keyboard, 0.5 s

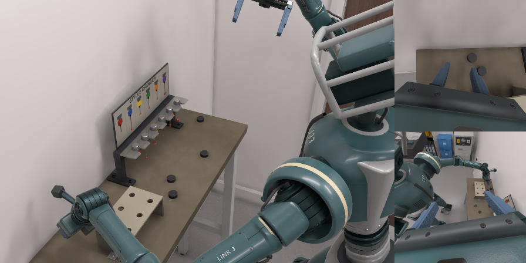R 160 450 1105, -32 61 -73, -95 -21 24, 110. L -332 921 830, -42 82 39, 65 -3 76, 48. Base. Camera 982, 0 59 81, 100 -1 0

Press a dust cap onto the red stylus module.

L> a2 w32 k5 q7 l5
